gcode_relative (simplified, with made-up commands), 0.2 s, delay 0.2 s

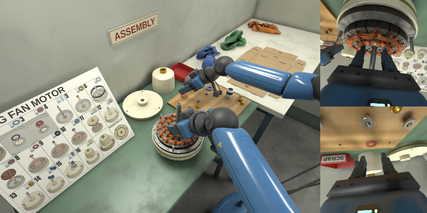R 604 -178 61, 66 18 -73, -26 96 0, 44. L 454 49 115, 69 -12 -72, 17 99 0, 48. Base. Camera 198 372 618, 51 -49 -71, -72 -70 -3

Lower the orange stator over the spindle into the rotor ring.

T1 G91 G1 X0.1 Y0.5 Z-0.1
T2 G91 G1 X0.1 Y0.3 Z-7.4 A0.0 B0.0 C0.0 S70.0
